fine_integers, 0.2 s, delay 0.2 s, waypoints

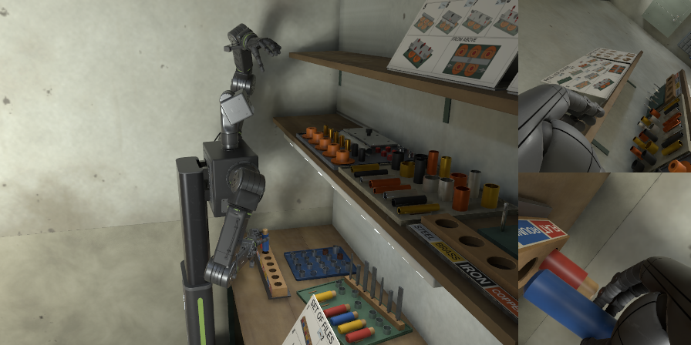R 210 129 927, 92 38 -10, -38 92 -1, 24, tips 13 20 104, 20 57 105, 5 57 105, -8 37 47, -18 35 43. L 179 -82 1701, 30 -53 -80, -18 79 -59, 81, tips 13 10 103, 18 -89 104, 3 -90 105, -11 -90 102, -24 -88 86. Base. Camera -227 -1563 1816, 23 92 -32, 97 -25 -2
21049,12945,92692,-3342,16458,2922,2425,1293,1976,10432,2036,5670,10545,490,5654,10520,-822,3652,4677,-1837,3520,4259,17914,-8225,170113,-3951,27483,-8735,8060,1262,1034,10330,1774,-8903,10426,335,-8952,10525,-1054,-9010,10210,-2366,-8787,8575,0,0,0

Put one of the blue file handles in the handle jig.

21035,12996,89754,-3341,16456,2919,936,1540,3788,9915,1890,4638,10266,460,4920,10283,-828,3665,4650,-1810,3523,4262,17893,-8224,170115,-3958,27524,-8636,8060,1262,1034,10330,1774,-8902,10426,335,-8952,10525,-1054,-9011,10210,-2366,-8786,8575,-35,1,1
